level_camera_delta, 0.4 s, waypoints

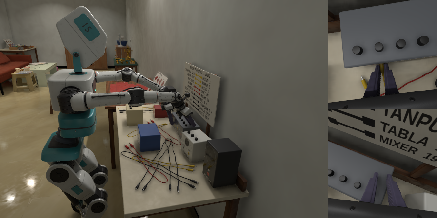R 213 579 1233, 52 80 29, 49 0 -87, 23. L 84 647 1389, 27 96 7, 25 0 -97, 10. Base. Camera 696, 1 36 93, 100 -4 0

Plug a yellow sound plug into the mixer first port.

R500512500499500501500 L498500499499500502512 B500500500
